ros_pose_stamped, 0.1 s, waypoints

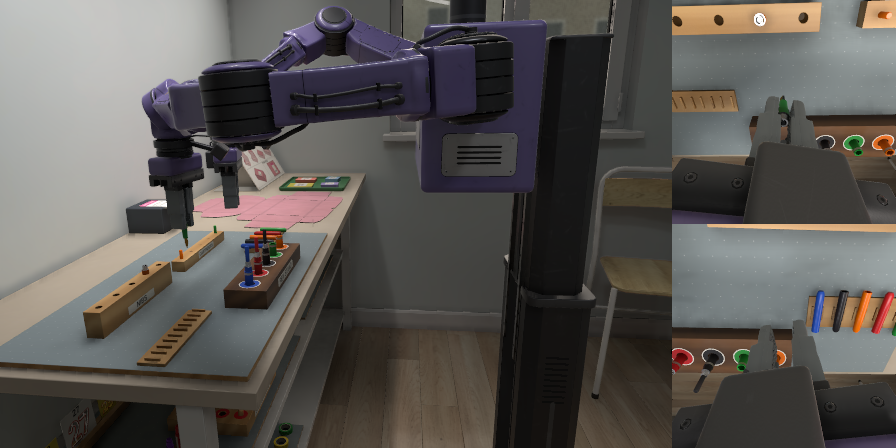R 535 -118 947, 0 0 -100, 20 -98 0, 19. L 564 76 953, 1 0 -100, -22 -98 0, 12. Base. Camera 158 915 1183, 13 -96 -26, -99 -13 -3
right_pose: {position: {x: 0.5346, y: -0.1176, z: 0.9469}, orientation: {x: -0.995, y: -0.098, z: 0.001, w: 0.001}}
right_gripper: {position: 0.0188}
left_pose: {position: {x: 0.5638, y: 0.0759, z: 0.9535}, orientation: {x: -0.994, y: 0.110, z: -0.003, w: 0.002}}
left_gripper: {position: 0.0116}
base: {forward: 0.0000, left: 0.0000, turn_left: 0.000}

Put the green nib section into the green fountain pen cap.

right_pose: {position: {x: 0.6172, y: -0.2176, z: 0.9239}, orientation: {x: -0.995, y: -0.098, z: 0.003, w: -0.001}}
left_pose: {position: {x: 0.4656, y: -0.0184, z: 0.9557}, orientation: {x: -0.994, y: 0.111, z: -0.002, w: 0.000}}
left_gripper: {position: 0.0000}
